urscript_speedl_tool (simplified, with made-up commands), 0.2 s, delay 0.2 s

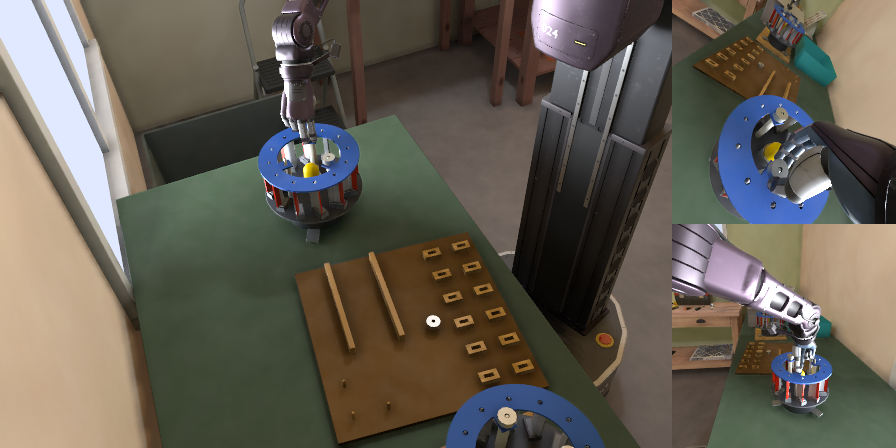R -124 820 1021, 1 99 14, -2 14 -99, 17, tips 13 24 104, 20 55 105, 6 54 105, -8 35 47, -18 35 43. Base. Camera 1853, -6 73 68, 100 9 0

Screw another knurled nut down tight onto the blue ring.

speedl(in_tool([0.000, -0.001, 0.004, 0.01, 0.22, 1.63]), a=5)
rq_move(246)
set_thumb([0.000, 0.000, 0.000])
set_index([0.000, 0.000, 0.000])
set_middle([0.000, 0.000, 0.000])
set_ring([0.000, 0.000, 0.000])
set_little([0.000, 0.000, 0.000])
set_base([0.000, 0.000, 0.00])
